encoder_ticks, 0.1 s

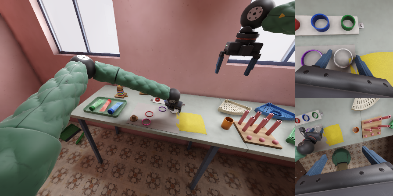R joints 121 49 -99 106 -67 98 -123, 710 -237 374, 0 0 -100, 0 -100 0, 110. L joints 100 27 -114 106 62 -57 -104, 818 -20 21, 48 -13 -87, -27 -96 0, 72. Torso joints 564. Base. Camera 150 20 543, 81 21 -55, 25 -97 0
3423,2609,920,3255,1283,3164,647,110,3188,2351,750,3253,2753,1395,860,72,564,0,0,2048

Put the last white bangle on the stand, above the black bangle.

3423,2608,920,3255,1283,3164,647,110,3188,2351,750,3251,2755,1395,858,56,564,0,0,2048
